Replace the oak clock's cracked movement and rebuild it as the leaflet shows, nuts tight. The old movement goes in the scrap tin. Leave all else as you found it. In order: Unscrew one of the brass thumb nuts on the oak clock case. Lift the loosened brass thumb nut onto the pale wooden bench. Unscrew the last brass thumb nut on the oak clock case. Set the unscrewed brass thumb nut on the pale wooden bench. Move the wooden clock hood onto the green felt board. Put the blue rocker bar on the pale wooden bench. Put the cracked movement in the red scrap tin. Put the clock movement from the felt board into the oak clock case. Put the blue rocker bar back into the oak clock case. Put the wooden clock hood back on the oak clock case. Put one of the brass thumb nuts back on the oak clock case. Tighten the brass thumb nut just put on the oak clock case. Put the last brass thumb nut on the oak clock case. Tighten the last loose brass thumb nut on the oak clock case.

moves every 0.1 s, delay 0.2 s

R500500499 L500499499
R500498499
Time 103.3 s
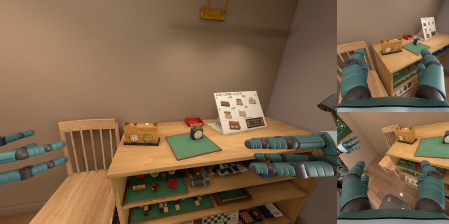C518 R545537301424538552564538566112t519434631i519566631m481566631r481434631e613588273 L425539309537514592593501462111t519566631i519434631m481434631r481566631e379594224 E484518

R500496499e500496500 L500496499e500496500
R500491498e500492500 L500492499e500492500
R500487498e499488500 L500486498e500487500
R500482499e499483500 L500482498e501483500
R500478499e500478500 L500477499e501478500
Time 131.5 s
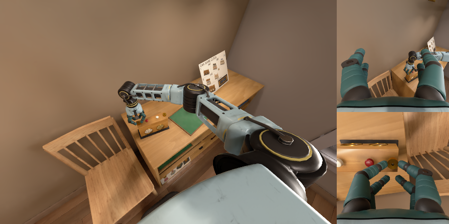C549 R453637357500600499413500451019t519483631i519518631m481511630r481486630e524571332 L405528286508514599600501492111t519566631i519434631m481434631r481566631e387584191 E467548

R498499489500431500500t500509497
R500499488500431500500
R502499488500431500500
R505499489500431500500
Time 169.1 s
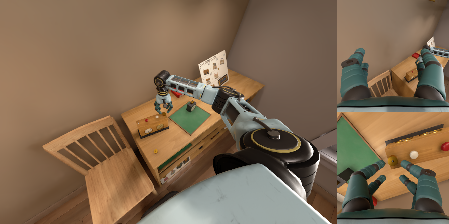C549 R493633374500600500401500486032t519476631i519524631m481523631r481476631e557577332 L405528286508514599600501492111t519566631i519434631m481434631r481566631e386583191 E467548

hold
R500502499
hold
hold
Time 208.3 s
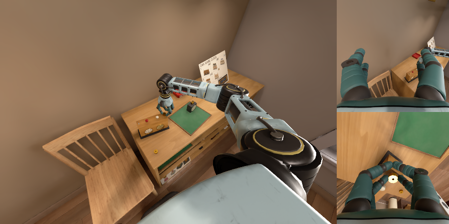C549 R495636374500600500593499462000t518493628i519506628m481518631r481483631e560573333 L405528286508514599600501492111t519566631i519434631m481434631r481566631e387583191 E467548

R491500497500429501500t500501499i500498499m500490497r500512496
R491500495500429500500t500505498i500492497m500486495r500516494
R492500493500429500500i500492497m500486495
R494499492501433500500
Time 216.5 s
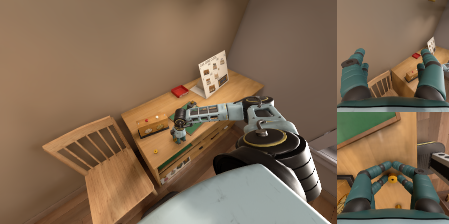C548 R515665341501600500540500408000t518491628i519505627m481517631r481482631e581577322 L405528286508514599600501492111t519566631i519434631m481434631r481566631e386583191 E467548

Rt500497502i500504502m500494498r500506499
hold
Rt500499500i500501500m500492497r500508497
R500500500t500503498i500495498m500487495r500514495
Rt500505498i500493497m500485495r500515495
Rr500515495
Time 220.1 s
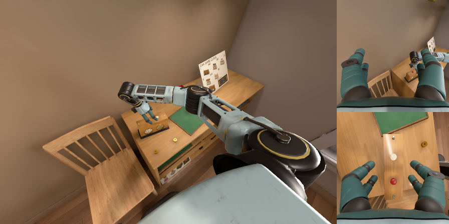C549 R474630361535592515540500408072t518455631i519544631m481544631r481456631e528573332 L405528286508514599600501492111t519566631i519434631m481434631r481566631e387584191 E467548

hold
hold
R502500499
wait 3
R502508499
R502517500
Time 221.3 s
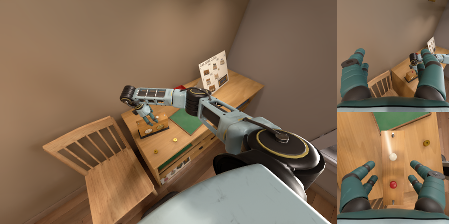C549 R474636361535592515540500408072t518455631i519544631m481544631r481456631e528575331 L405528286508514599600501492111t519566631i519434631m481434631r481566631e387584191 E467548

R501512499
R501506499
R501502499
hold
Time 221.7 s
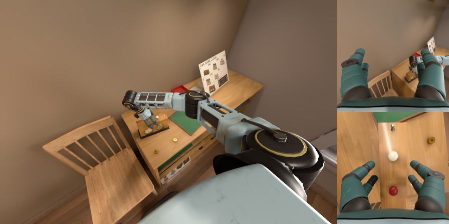C549 R474643361535593515540500408072t518455631i519544631m481544631r481456631e527578330 L405528286508514599600501492111t519566631i519434631m481434631r481566631e387584191 E467548

hold
Rt500506500i500495500m500495500r500506500
Rt500512500i500489500m500489500r500512500
Rt500512500i500489500m500489500
Rt500506500i500490500m500489500r500510500
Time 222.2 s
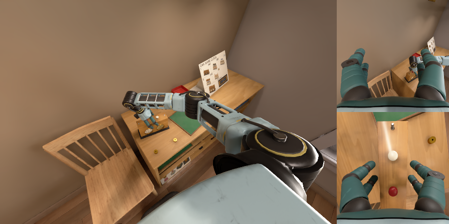C549 R474643361534593515540500408068t518458631i519542631m481543631r481457631e527578330 L405528286508514599600501492111t519566631i519434631m481434631r481566631e387584191 E467548

Rt500504499i500494499m500494499r500506499
Rt500509498i500486497m500486497r500514497
Rt500516497i500477495m500478495r500522495
Ri500477495m500477495r500523495
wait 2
R501489499
R501478500
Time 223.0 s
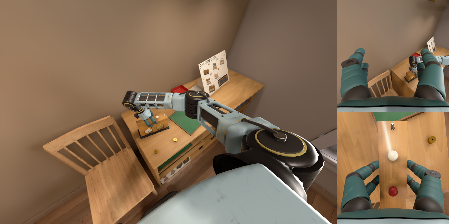C549 R474643361534593515540500408050t518467631i519534631m481534631r481467631e527578330 L405528286508514599600501492111t519566631i519434631m481434631r481566631e387584191 E467548

R501469500
R502465499
R503464499
R505465500e504483507
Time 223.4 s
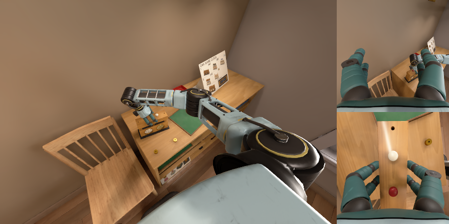C549 R474636361534593515540500408050t518467631i519534631m481534631r481467631e528576331 L405528286508514599600501492111t519566631i519434631m481434631r481566631e387584191 E467548

R510468502e508479508
R518472505e516478509
R530482507500497500500e529481509
R541493510499493500500e539487508
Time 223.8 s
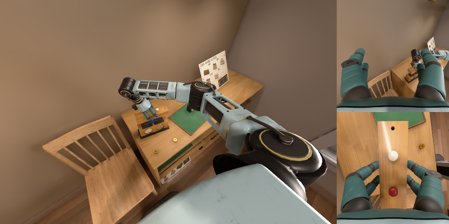C549 R476624361534593515540500408050t518467631i519534631m481534631r481467631e531570334 L405528286508514599600501492111t519566631i519434631m481434631r481566631e387583191 E467548

R552504513499491500500
R559511515499491500500
R563515515499492500500
R563516515499492500500
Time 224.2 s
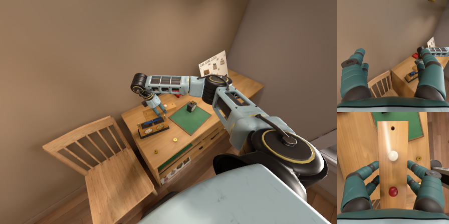C549 R490622365532593518547501412050t518467631i519534631m481534631r481467631e544565336 L405528286508514599600501492111t519566631i519434631m481434631r481566631e387584191 E467548

R563515515500492499500
R563515515500492499500
R563515516500492500500
R563517516500491500500
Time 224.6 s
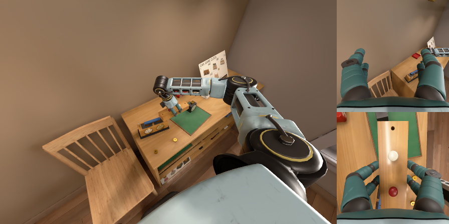C549 R511628370530593520556500417050t518467631i519534631m481534631r481467631e563565334 L405528286508514599600501492111t519566631i519434631m481434631r481566631e386583191 E467548

R561519515500490500500
R559522514501489499500
R552527512501492499500
R543533510
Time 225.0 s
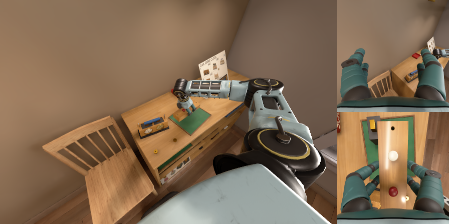C549 R533634376528593524565500424050t518467631i519534631m481534631r481467631e580563327 L405528286508514599600501492111t519566631i519434631m481434631r481566631e386583191 E467548

R529541506500498500500
R516546503
R506545501
R501539499
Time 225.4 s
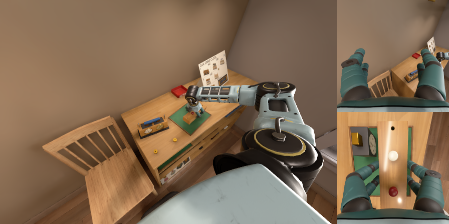C548 R547646380527593525569500428050t518467631i519534631m481534631r481467631e586563323 L405528286508514599600501492111t519566631i519434631m481434631r481566631e386583191 E467548

R499528498
R499518498
hold
hold
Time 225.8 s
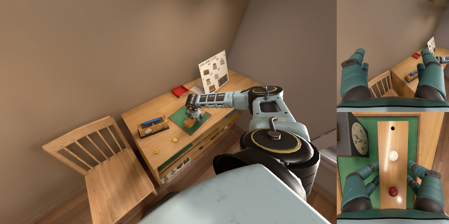C549 R548659380527593525569499428050t518467631i519534631m481534631r481467631e583568324 L405528286508514599600501492111t519566631i519434631m481434631r481566631e386583191 E467548

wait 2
Rt500511498i500483496m500483496r500516496
Rt500504499i500494499m500494499r500506499
Rt500499500i500501500m500501500r500499500
Rt500497500i500503500m500503500r500497500
Rt500495500i500505500m500505500r500495500
R500500499t500491500i500508500m500508500r500491500
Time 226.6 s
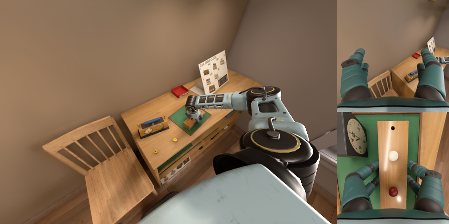C549 R548661380527593526569500428053t518466630i519535631m481535631r481466631e582569324 L405528286508514599600501492111t519566631i519434631m481434631r481566631e386583191 E467548

R500500499t500493500i500506500m500506500r500493500
hold
Ri500501500m500501500
hold
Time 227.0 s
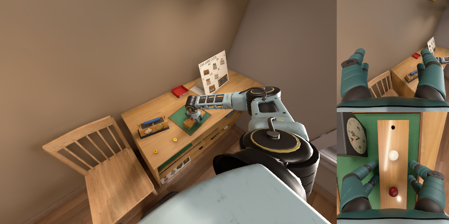C549 R548661380527593526569500428068t518458631i519542631m481542631r481459631e582569324 L405528286508514599600501492111t519566631i519434631m481434631r481566631e386583191 E467548

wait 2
R500498499
R500496499
R500493499
R501486499
R501478499
R500471499
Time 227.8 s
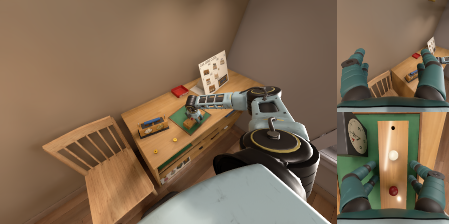C549 R547660380527593526569500428068t518458631i519542631m481542631r481458631e583569324 L405528286508514599600501492111t519566631i519434631m481434631r481566631e386583191 E467548

R500469499
R500478499
R501488499
hold
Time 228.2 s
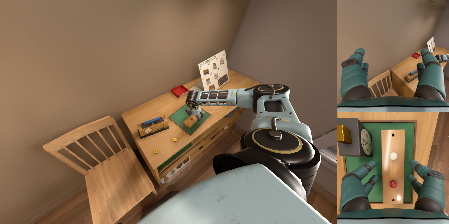C549 R547651380527593526569500428068t518458631i519542631m481542631r481458631e586565323 L405528286508514599600501492111t519566631i519434631m481434631r481566631e386583191 E467548

R500499500
hold
R498499499501500500500t500507500i500494500m500494500r500506500
R490495495505501503500t500513500i500488500m500488500r500512500
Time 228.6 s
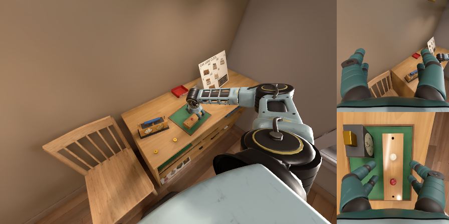C549 R548649380527593526569500428068t518458631i519542631m481542631r481458631e586564323 L405528286508514599600501492111t519566631i519434631m481434631r481566631e386583191 E467548

R478490492509501507500t500513500i500488500m500488500r500512500
R463484487512502511500t500512500i500488500m500488500r500512500
R452479484513502513500t500510500i500488500m500488500r500512500
R444476482511503514500t500503500i500494499m500494499r500506499
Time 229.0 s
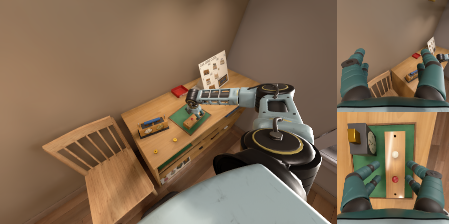C549 R544647379524592530569505428050t518468631i519534631m481534631r481466631e587564322 L405528286508514599600501492111t519566631i519434631m481434631r481566631e386583191 E467548

R441475482509503514500t500503500i500496500m500496500r500504500
R441475482505504513500t500503500i500495499m500495499r500505499e481502513
R441475483501504512500t500509498i500487497m500486497r500513497
R441474483496505510500t500502499i500496499m500496499r500504499
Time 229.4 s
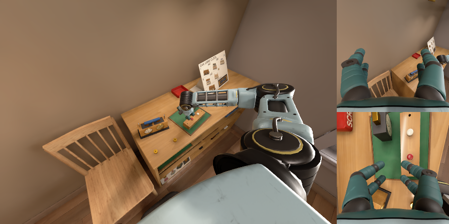C548 R529641375513590541565524428033t518476631i519525631m481525631r481475631e586565323 L405528286508514599600501492111t519566631i519434631m481434631r481566631e386583191 E467548

R440474483492506509500t500507498i500489497m500489497r500511497
R439474484487507507500t500497502i500505502m500505502r500495502
R440474485483508506500t500497502
R442477486478509506500m500507502
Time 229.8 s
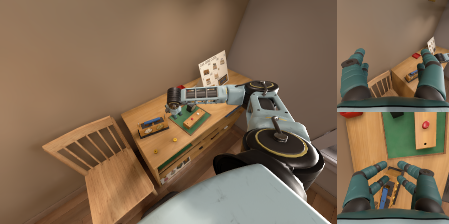C549 R505631368502592540555532423020t518481629i519517629m481517629r481483629e576566329 L405528286508514599600501492111t519566631i519434631m481434631r481566631e386583191 E467548

R445484487476510505500
R453501489477509502500
R463518491481506499500
R477526494
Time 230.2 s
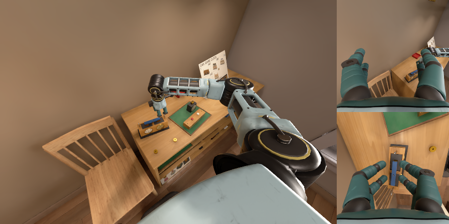C549 R485624364499598517545516412027t518478631i519521631m481521631r481479631e559567335 L405528286508514599600501492111t519566631i519434631m481434631r481566631e386583191 E467548

R489525497495501500500
R498518499
R502510499
R502504499
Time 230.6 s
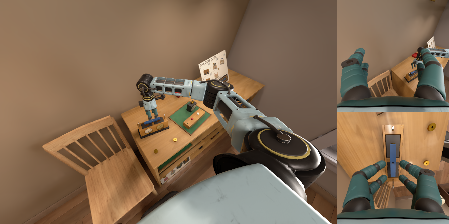C549 R474631361501600500540500408027t518478631i519522631m481522631r481478631e546571335 L405528286508514599600501492111t519566631i519434631m481434631r481566631e387583191 E467548

hold
hold
hold
hold
